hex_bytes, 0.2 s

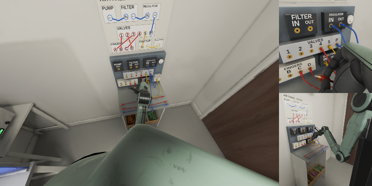R -22 622 530, -45 79 41, 56 -11 82, 0, tips 22 42 128, 25 66 130, 8 54 76, -13 52 68. Base. Head -65 52. Camera 1625, 0 79 62, 100 0 0

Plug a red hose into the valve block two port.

8DB8D58D46C87CFA54FEE800800800800800800800800800800800800800800800800800
